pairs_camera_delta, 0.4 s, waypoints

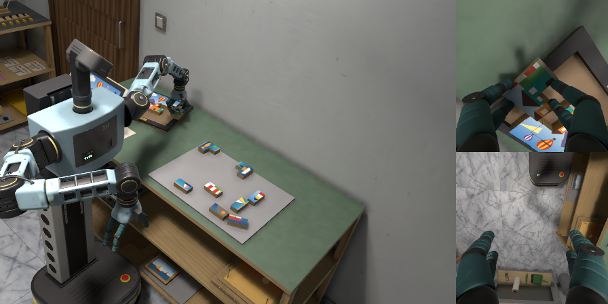R -309 246 1295, -15 79 59, 56 -43 71, 112, tips 19 -66 131, 19 66 131, -19 66 131, -19 -66 131. L -274 -225 2301, -15 79 59, -92 11 -37, 55, tips 18 35 131, 19 -36 131, -19 -36 131, -19 36 131. Base. Camera 1301, 15 -79 -59

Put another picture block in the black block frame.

R: position x=-2 y=-1 z=+0 rotation rx=+0.0 ry=+0.1 rz=-0.1 | L: position x=-2 y=-1 z=+0 rotation rx=-0.1 ry=+0.1 rz=-0.1 grip=-15 thumb thumb_x=+1 thumb_y=-7 thumb_z=-1 index index_x=-2 index_y=+13 index_z=-1 middle middle_x=-2 middle_y=+13 middle_z=-2 ring ring_x=-2 ring_y=-13 ring_z=-2 | base forward=-78 left=+8 turn_left=+0.0
